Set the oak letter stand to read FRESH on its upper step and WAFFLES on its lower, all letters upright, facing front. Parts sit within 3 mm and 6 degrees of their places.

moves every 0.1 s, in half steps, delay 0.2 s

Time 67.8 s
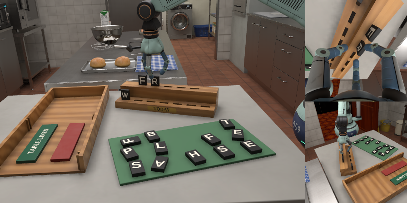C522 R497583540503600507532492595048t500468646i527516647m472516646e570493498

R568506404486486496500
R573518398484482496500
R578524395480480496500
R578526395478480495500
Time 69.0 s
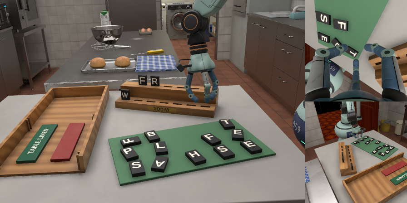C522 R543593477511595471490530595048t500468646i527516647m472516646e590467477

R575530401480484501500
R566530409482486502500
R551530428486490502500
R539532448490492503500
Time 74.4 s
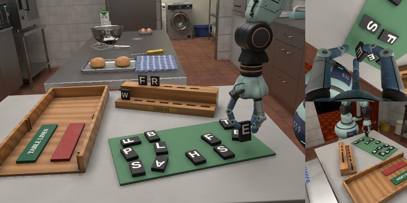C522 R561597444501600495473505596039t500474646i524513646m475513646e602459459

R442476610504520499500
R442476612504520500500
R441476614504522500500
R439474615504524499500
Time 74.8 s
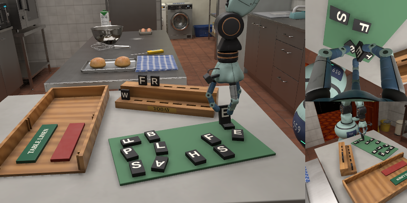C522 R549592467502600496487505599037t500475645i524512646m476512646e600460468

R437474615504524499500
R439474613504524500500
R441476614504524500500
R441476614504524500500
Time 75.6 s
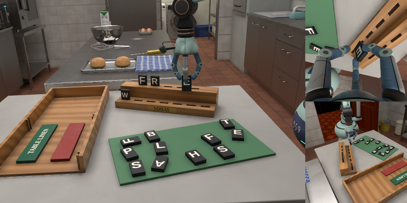C522 R525581513501600498519502598037t500475645i524512646m476512646e589469485

R457492583502512500500
R468504561502508502500
R479514540502506502500
R490514519
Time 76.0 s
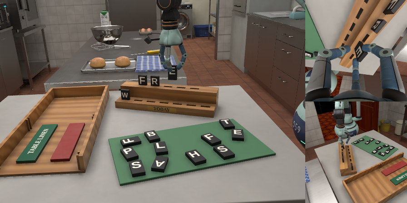C522 R513578537501600499532501595037t500475645i524512646m476512646e580481497

R497510506
R500506500
R500504500
hold
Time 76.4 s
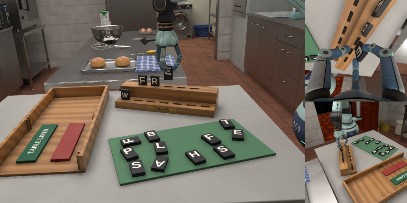C522 R511580541501600499534500594037t500475645i524512646m476512646e578484499

hold
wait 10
R501512492503500506500
R501524488502500514500
R503520492496500516500
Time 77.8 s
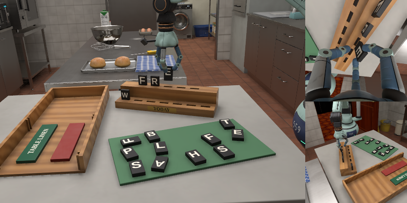C522 R511581541500600500534500594037t500475645i524512646m476512646e579483499

R506514503490500513500
R503510506
R501508504
R502506502
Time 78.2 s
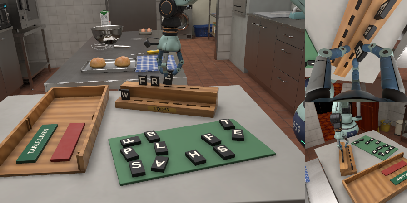C522 R511585540490599497534506594037t500475645i524512646m476512646e581481500

R503504504
R504504502502500498500
R502506496507500493500
R498508488518500486500
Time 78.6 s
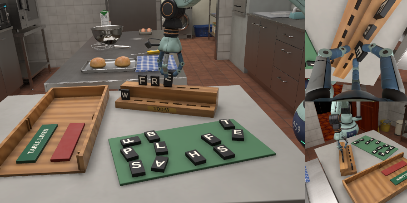C522 R512586540490599497534507594037t500475645i524512646m476512646e581482500

R490510485525502481500
R488510484524502483500
R488512486520500486500
R493512491513500490500
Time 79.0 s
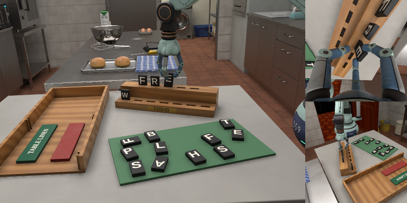C522 R511588538501600510534491593037t500475645i524511646m476512646e576484495

R495512495
hold
hold
hold
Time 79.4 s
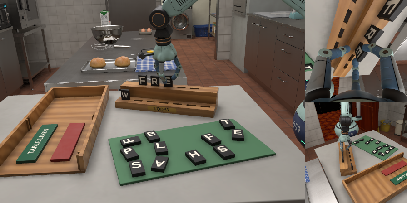C522 R509590537506598518534481592037t500475645i524511646m476512646e574486493

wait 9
R502498500
R502496498t500499500i496500499m504500499
R502494498t500496501i499502500m500502500
R502492498t500494501i503504501m498503501
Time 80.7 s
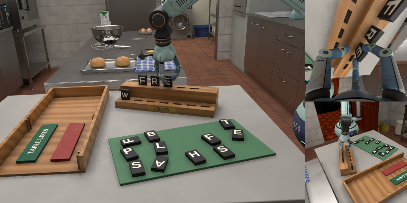C522 R510590537506598517534481592037t500475645i524511646m476512646e574486493

Rt500494501i503504501m497503501
Ri503503500m497503500
Rm498502500
hold
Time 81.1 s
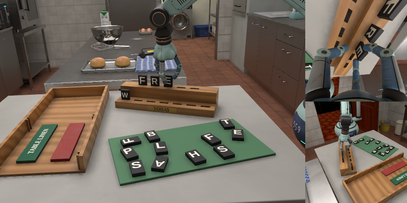C522 R510589537506598517534481592044t500470646i526515647m474514647e574485493

hold
R500494500
R500488500i499500500
R500480500
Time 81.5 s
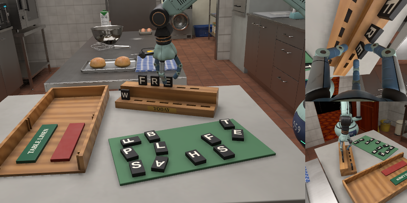C522 R510589537506598517533481592049t500468647i528516646m472516647e574485493

R499474496
R494468471496496498500
R485470440492494497500
R477486408488490499500
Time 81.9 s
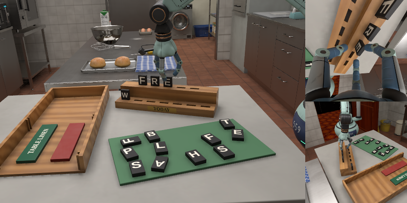C522 R510584536506598517533482593048t500468647i527516646m472516647e576483491

R470506385482486498500
R471518377478484495500
R469524377476484497500
R469526375474482499500
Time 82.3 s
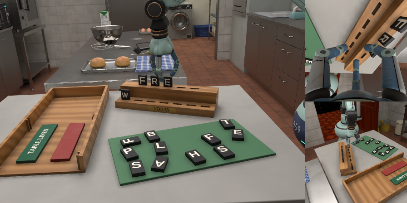C522 R505582514507599508524491597048t500468647i527516646m472516647e574483484

R469526377474482499500
R471526379474482501500
R469526375472480500500
R469526375471480502500
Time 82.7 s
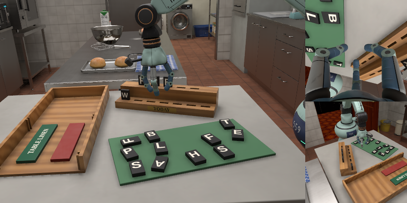C522 R498588487509599491511508599048t500468647i527516646m472516647e568488477

R469528377471482502500
R469528377473482505500
R469528377473482505500
R469528375473484505500
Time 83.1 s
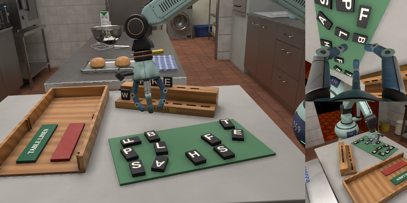C522 R492593460511596474497527596048t500468647i527516646m472516647e562496469

R471530381477486505500
R473532396481488506500
R477532410483492506500
R484532437487494504500
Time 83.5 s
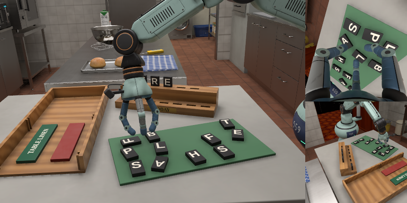C522 R485599433512591459484542589048t500468647i527516646m472516647e556508461

R489530462492496503500
R494524481
R499514494
R500504500
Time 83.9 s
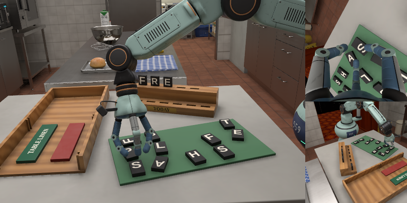C522 R482605422512588454480548585048t500468647i527516646m472516647e554514457

hold
hold
hold
R499508506
R499516510500502500500
